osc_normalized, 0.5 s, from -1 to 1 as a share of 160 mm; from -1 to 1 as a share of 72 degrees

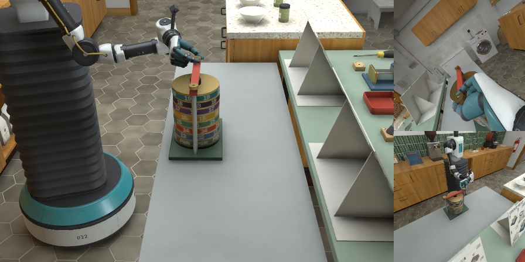R 516 -509 263, 69 -67 -26, -69 -72 0, 6, tips 16 32 123, 16 62 125, 6 45 62, -10 42 56, -22 41 51. Base. Camera 169 -1889 878, 20 82 -54, 97 -25 -2

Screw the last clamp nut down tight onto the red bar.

[-0.005, 0.005, 0.007, -0.015, 0.013, 0.091, 0.79, -0.027, -0.252, 0.115, -0.045, 0.247, 0.127, 0.000, 0.000, 0.000, 0.000, 0.000, 0.000, 0.000, 0.000, 0.000, -0.002, 0.002, 0.000]
